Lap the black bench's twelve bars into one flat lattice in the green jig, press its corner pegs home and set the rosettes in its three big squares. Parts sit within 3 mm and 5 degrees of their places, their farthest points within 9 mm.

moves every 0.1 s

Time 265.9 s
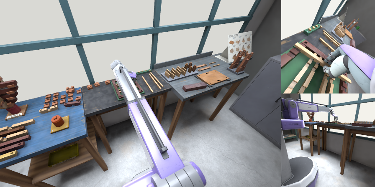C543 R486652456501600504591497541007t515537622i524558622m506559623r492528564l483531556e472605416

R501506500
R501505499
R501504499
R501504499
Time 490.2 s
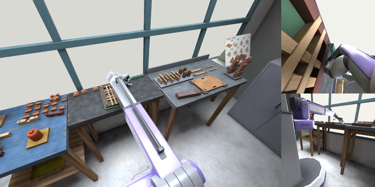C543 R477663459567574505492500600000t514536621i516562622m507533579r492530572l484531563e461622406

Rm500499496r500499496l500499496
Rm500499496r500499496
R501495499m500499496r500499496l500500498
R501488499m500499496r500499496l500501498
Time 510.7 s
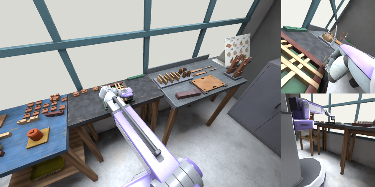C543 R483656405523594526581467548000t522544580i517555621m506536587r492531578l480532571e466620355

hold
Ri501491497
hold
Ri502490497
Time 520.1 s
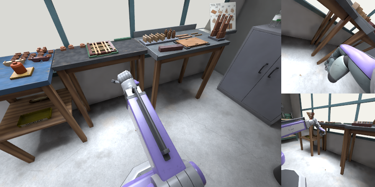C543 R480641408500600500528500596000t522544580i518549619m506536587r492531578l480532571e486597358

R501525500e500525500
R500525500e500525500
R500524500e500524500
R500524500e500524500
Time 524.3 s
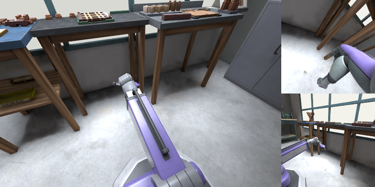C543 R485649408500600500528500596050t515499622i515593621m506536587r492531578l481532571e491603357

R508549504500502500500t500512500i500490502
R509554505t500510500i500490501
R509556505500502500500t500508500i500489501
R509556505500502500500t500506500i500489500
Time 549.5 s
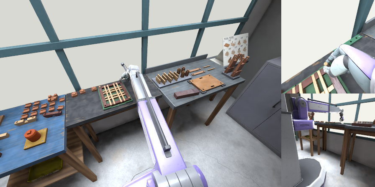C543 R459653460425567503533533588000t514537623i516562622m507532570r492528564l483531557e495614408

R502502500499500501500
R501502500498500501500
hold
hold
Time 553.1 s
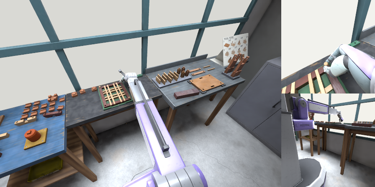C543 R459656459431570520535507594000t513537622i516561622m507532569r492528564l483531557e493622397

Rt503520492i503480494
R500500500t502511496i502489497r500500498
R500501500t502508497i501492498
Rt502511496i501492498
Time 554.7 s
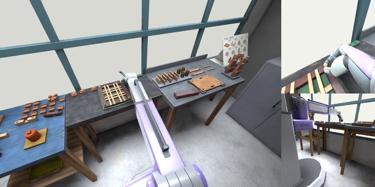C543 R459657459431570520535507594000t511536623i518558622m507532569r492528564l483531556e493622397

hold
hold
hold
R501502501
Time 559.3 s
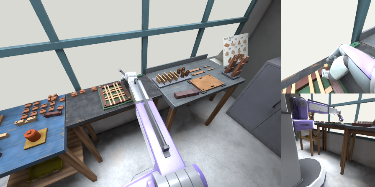C543 R459655459432570520535507594014t514524622i515570623m506536587r491532578l482532570e493619398

R497482498498507482500
R496489498498510476500
R495493498499511473500
R495496498500512473500
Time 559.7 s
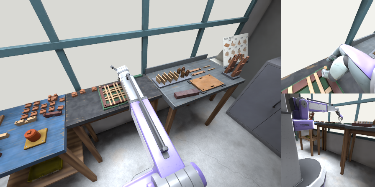C543 R458649459459588525546497589014t514524622i515570623m506536587r491532578l482532570e479610397

R495498498501512473500
R495499498502512474500
R495499498502511476500
R496499498502509481500
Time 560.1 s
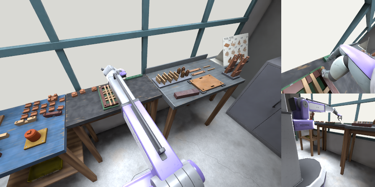C543 R458649458496595530555477580014t514524622i515570623m506536587r491532578l482532570e460610397

R498499498502506486500
hold
hold
hold
hold
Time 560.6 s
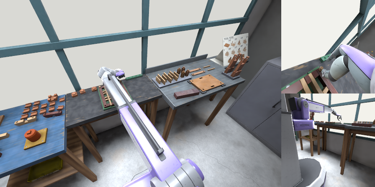C543 R457649458510594532556468576014t514524622i515570623m506536587r491532578l482532570e453612397

hold
R501500500
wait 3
Rt505502500i500504500m500501501
Rt528515498i500524498m499507514r499501503l500501502
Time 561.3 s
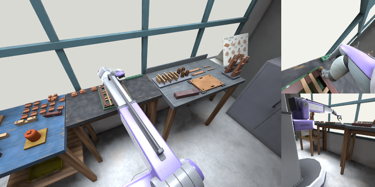C543 R457649458510594532556468576014t515524622i515570623m506536587r491532578l482532570e453612397

Rt547535487i501549487m497548536r496523531l497506514
Rt547552471i510562471m497586527r491570538l487535531
Rt522560458i507545473m499597500r493594518l479572520
Rt495552460i509524480m501566482r495587486l482579496
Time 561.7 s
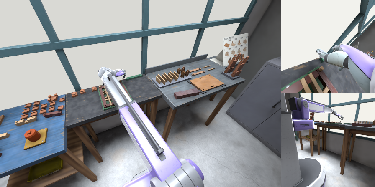C543 R457649458510594532556468576035t570573597i522632601m503614621r484591618l472565601e453612397

Rt486531477l486554482
Rt489512491i503499501m501507494
Rt496494507i495478518m499484511r500497502l498503496
Rt495479513i491448529m499439518r502460522l501485512
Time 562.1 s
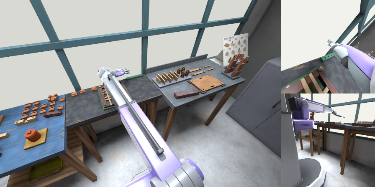C543 R457649458510594532556468576020t557602575i525634599m504640607r483639596l458618584e453612397

Rt485465513i493424522m501409498r505414511l510446518
Rt473456503i497432508m503415472r507406484l518426500
Rt471461494i500459498m501450465r507432463l518434479
Rt479474494m500482479r504471468l518467472
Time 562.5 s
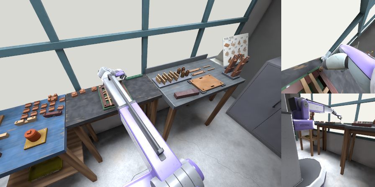C543 R457649458510594532556468576000t533558585i517555621m505541596r490540595l471544591e453612397

Rt490488497m501495492l509489481
Rm501498496r501498494l502495490
R501503499t498498499i500497499l502498497
R501511499500501499500t499499499l501499498
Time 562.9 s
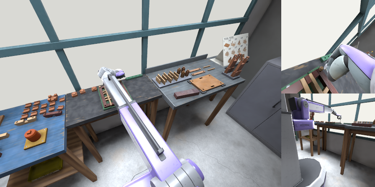C543 R457649458510594532556468576000t523546582i517552620m506536587r491531579l480532572e453613397

R501514499t499499498r500500499
R501511499t499500498i500499500
R501507499
R500506499
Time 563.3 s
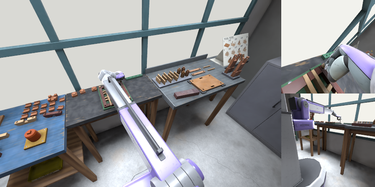C543 R457654458511594532556468576000t522545580i518550619m507536586r492531578l481532571e453617397

R500506498
R500508498
R500508499
R500508500
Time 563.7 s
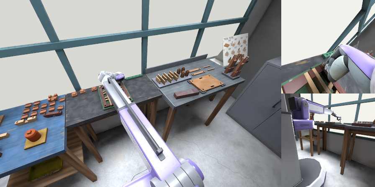C543 R457655458511594532556467576000t522545580i517552620m507536586r492531578l481532571e452619397

hold
Ri501496499
hold
Ri501495498
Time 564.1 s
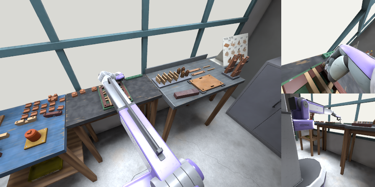C543 R457655458511594533556467576000t522545580i518553620m507536586r492531578l481532571e452619397

R500508500i501494498
R499509499
R499510499i501491497
R499510499i501491497
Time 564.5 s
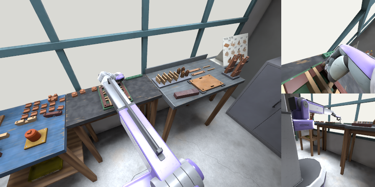C543 R456656457511594533556467576000t522545580i517554620m507536586r492531578l481532571e452619397

Ri501492497
Ri501492497
R500508500499500500500i501492497
hold
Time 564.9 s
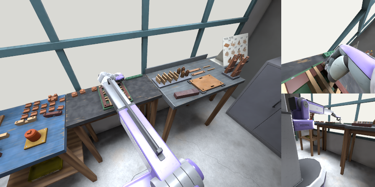C543 R456657457511594533556467576000t522545580i517552620m507536586r492531578l481532571e452620396

hold
R500498500
R501487499
R504472495498499500500i502491497
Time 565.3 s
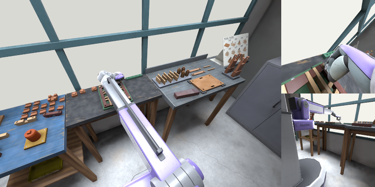C543 R456653456511594532556467576000t522545580i519545617m507536586r492531578l481532571e452618396

R509462487497497500500i500502501
R519470471494494501500i499505502
R528485457491492501500i499503501
R533495450489490501500i499502501
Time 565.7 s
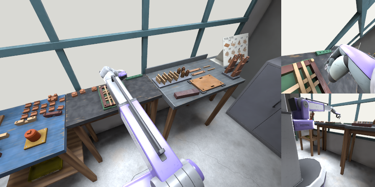C543 R465644443508597524549475583000t522545580i518549619m507536586r492531578l481532571e461606387

R533498449488489501500
R533499449488489502500
R532499450489490502500
R530499452490490502500
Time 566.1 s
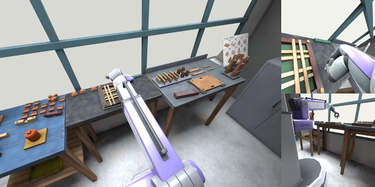C543 R477644422503599510536490593000t522545580i518550619m507536586r492531578l481532571e479602370

R527499458491491502500
R521500468492493502500
R515500479494496501500
R508500489
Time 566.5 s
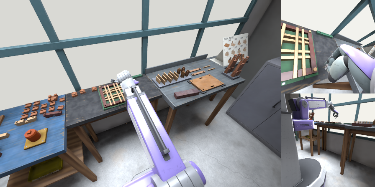C543 R484644411500600501528499596000t522545580i518550619m507536586r492531578l481532571e490600360

hold
hold
hold
hold
B499500500
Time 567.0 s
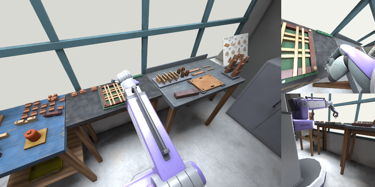C543 R485644410501600500528500596000t522545580i518550619m507536586r492531578l481532571e491599360

B492501500
B478504500
B463506500
B452508500
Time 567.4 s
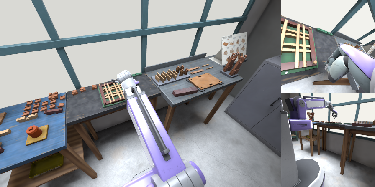C543 R487643405501600500529500596000t522545580i518550619m507536586r492531578l481532571e493598354

B446509500
B445510501
B450508501
B459507500
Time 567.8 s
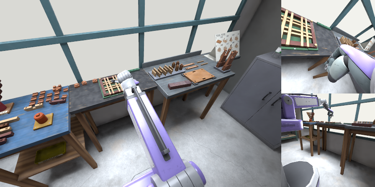C543 R484644404501600500530499596000t522545580i518550619m507536586r492531578l481532571e489600354

B472505500
B488502500
hold
hold
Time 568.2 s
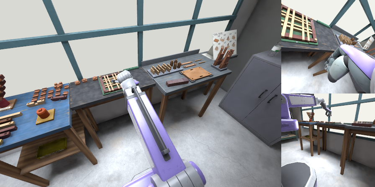C543 R482643410501600501528499596000t522545580i518550619m507536586r492531578l481532571e488598361

hold
hold
hold
hold
R501500500
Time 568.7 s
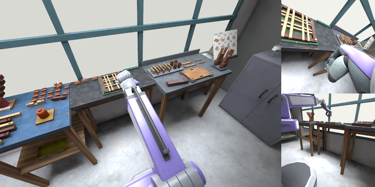C543 R482643410501600500528500596000t522545580i518550619m507536586r492531578l481532571e488598360

R501503500e500504500
R501508500
R501513499e500514500
R501518499e500519500
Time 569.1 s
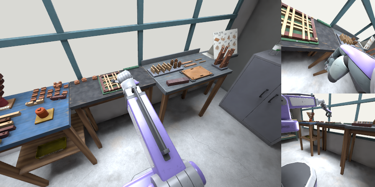C543 R483644411501600500529500596000t522545580i518550619m507536586r492531578l481532571e488599361

R500523500e500524500
R500526500e500526500
R501526500e500526500
R501522500e500523500
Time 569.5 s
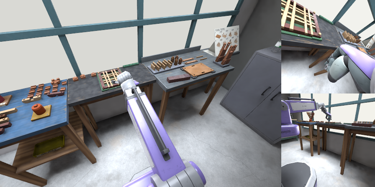C543 R485644406501600500528500596000t522545580i518550619m507536586r492531578l481532571e491599356

R501522500e499523500
R500522499e500523500
R500521499e500522500
R501520500e500521500
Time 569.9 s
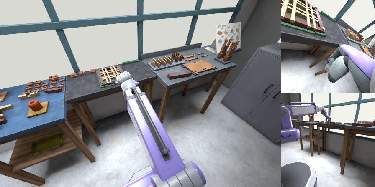C543 R484644407501600500529500596000t522545580i518550619m507536586r492531578l481532571e489601356

R501522500e500523500
R501523500e500524500
R501523500e500524500
R501523500e501524501
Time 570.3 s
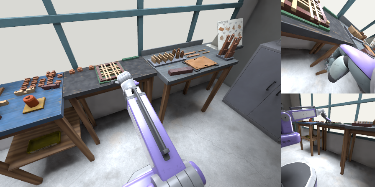C543 R481644407501600500527500596000t522545580i518550619m507536586r492531578l481532571e487599356

R500523500e500523500
R500521500e500521500
R501519499e499520499
R501519499e500520499
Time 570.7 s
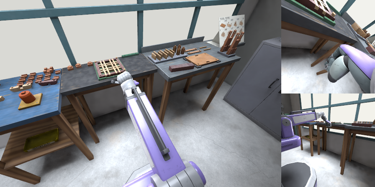C543 R483646409501600500527500596000t522545580i518550619m507536586r492531578l481532571e489601359

R501521500e500522500
R500523500e500524500
R501524500e500524500
R501519500e500520500
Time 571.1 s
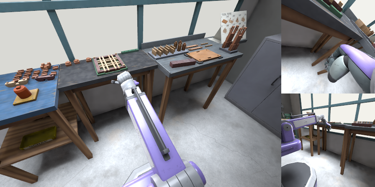C542 R481644412501600500528500596000t522545580i518550619m507536586r492531578l481532571e486599362

R501519500e500520500
R500519500e500521500
R500517500e500519500
R500512499e500514500
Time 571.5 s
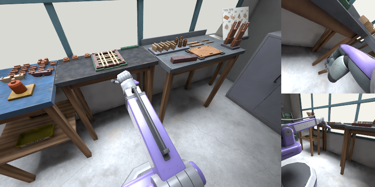C543 R481647410501600500528500596000t522545580i518550619m507536586r492531578l481532571e487603360

R501508499
hold
hold
hold
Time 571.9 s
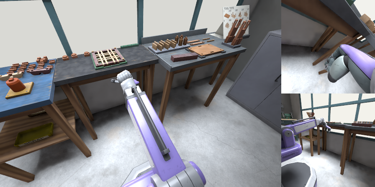C544 R480645409501600500529500596000t522545580i518550619m507536586r492531578l481532571e485600359

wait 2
R500503500e500503500
R500507500e500508501
R501513500e500514500
R501517500e500518500
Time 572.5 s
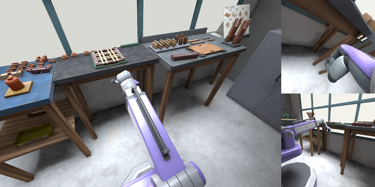C544 R480646409501600500529500596000t522545580i518550619m507536586r492531578l481532571e485602359

R501521500e500522500
R500526500e500526500
R500530500e500529500
R500525500e500525500
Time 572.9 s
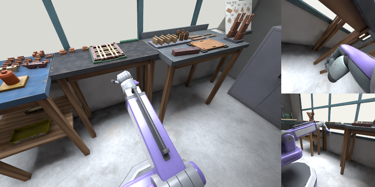C543 R487646408501600500529500596000t522545580i518550619m507536586r492531578l481532571e493603358

R501521499e500522499
R501521499e500522499
R501521500e500522500
R500522500e500522500
